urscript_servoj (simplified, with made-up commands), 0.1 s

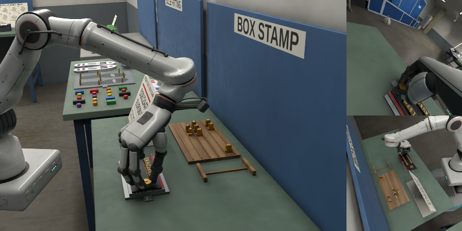R joints 3 31 82 -66 116 98, 584 -146 45, -2 -2 -100, -71 -71 3, 18, tips 22 47 176, 34 85 178, 9 87 178, -14 58 89, -30 56 80. Torso joints 356. Base. Camera 810 -1025 563, -15 92 -35, 99 15 -4
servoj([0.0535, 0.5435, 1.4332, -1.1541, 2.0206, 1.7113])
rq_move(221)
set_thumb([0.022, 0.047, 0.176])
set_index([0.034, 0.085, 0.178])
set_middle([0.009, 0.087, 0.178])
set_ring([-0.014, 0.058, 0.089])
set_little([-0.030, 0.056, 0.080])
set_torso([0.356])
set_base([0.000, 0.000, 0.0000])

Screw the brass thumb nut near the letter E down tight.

servoj([0.0658, 0.5686, 1.3963, -1.1559, 2.0787, 1.7283])
rq_move(249)
set_thumb([0.025, 0.077, 0.165])
set_index([0.032, 0.072, 0.173])
set_middle([0.008, 0.073, 0.172])
set_ring([-0.014, 0.059, 0.085])
set_little([-0.029, 0.057, 0.077])
set_base([0.000, 0.000, -0.0005])
